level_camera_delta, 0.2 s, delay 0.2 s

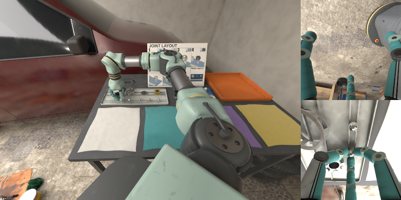R -187 461 524, 0 100 0, -44 0 -90, 12, tips 0 -15 146, 13 8 147, -11 6 146. L -487 317 -199, 0 100 0, 62 0 79, 142, tips 0 82 147, 71 -41 147, -71 -41 147. Base. Head -52 42. Camera 487, 0 67 74, 100 0 0

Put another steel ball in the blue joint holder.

R527457501500508500488t500505498i491495496m507497496 L500500500500500500500 B500500500
